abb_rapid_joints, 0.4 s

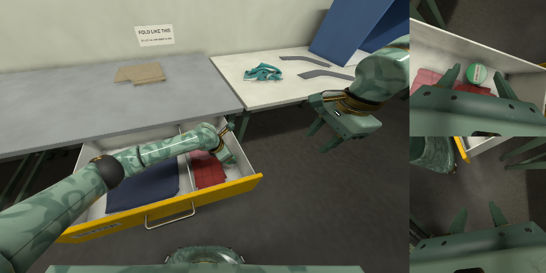R joints 139 68 -124 122 -110 101 -79, 425 -326 965, 0 0 -100, 99 12 0, 50. L joints 63 9 -74 86 69 -69 -158, 508 -108 766, 22 -53 -82, -92 -39 1, 76. Torso joints 248. Base. Head 0 50. Camera 182 0 1277, 64 0 -77, 0 -100 0
T_ROB_R: MoveAbsJ [139.4,68.2,-124.5,121.6,-109.8,101.2,-79.5], vmax, fine, tool0;
T_ROB_R: g_MoveTo 50.2;
T_ROB_L: MoveAbsJ [62.6,9.3,-74.0,85.7,68.9,-69.4,-158.4], vmax, fine, tool0;
T_ROB_L: g_MoveTo 76.5;
Set_torso [248.1];
Set_base [0.0,0.0,0.0];
Set_head [0.0,50.3];

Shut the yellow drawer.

T_ROB_L: MoveAbsJ [68.8,16.0,-72.8,99.2,78.0,-80.1,-148.7], vmax, fine, tool0;
T_ROB_L: g_MoveTo 72.5;
Set_base [0.1,-0.2,0.0];
